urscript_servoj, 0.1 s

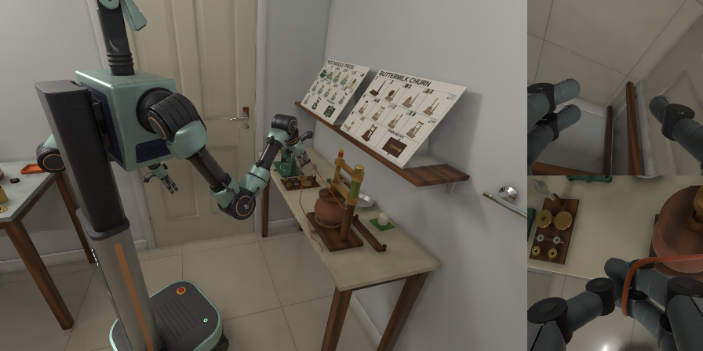R joints 19 14 116 14 -98 116, 585 -291 285, 59 0 -81, -28 -94 -20, 0, tips 0 4 141, 12 0 144, -12 -3 144. L joints -51 10 136 6 -63 -87, 242 249 61, 37 -4 -93, 9 100 -1, 54, tips 0 36 146, 12 -35 146, -12 -35 147. Torso joints 770. Base. Camera -237 -863 758, 63 61 -48, 71 -71 3
servoj([0.3389, 0.2528, 2.0186, 0.2452, -1.7169, 2.0332]) # right
rq_move(255) # right
set_thumb([0.000, 0.004, 0.141]) # right
set_index([0.012, 0.000, 0.144]) # right
set_middle([-0.012, -0.003, 0.144]) # right
servoj([-0.8845, 0.1778, 2.3746, 0.1018, -1.1008, -1.5264]) # left
rq_move(146) # left
set_thumb([0.000, 0.036, 0.146]) # left
set_index([0.012, -0.035, 0.146]) # left
set_middle([-0.012, -0.035, 0.147]) # left
set_torso([0.770])
set_base([0.000, 0.000, 0.0000])

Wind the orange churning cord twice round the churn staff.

servoj([0.4629, 0.0782, 1.9068, 0.0721, -1.7366, 1.9763]) # right
rq_move(254) # right
set_thumb([0.000, 0.026, 0.124]) # right
set_index([0.012, -0.018, 0.133]) # right
set_middle([-0.012, -0.022, 0.131]) # right
servoj([-0.8844, 0.1783, 2.3742, 0.1030, -1.1002, -1.5267]) # left
set_base([0.000, 0.000, -0.0002])
